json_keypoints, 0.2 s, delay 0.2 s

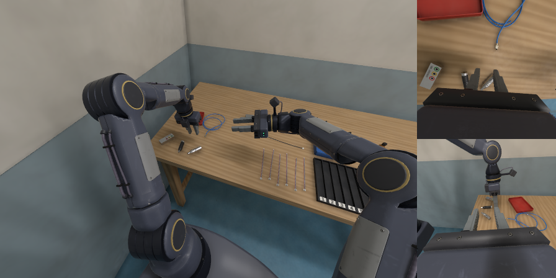R 504 192 214, -28 92 -28, 95 30 4, 35. L 493 398 82, 15 -13 -98, 20 -97 16, 30. Camera 41 42 643, 58 35 -73, 51 -86 0
{"right": {"points": [536.9, 81.3, 247.8, 477.4, 183.3, 212.9, 529.7, 199.8, 215.2]}, "left": {"points": [474.5, 413.5, 199.2, 497.7, 373.6, 85.7, 487.9, 421.7, 77.7]}}

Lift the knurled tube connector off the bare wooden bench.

{"right": {"points": [548.2, 121.3, 204.2, 480.8, 221.8, 183.4, 529.1, 240.8, 183.6]}, "left": {"points": [536.9, 374.7, 183.5, 548.3, 351.4, 64.1, 537.1, 395.7, 63.2]}}
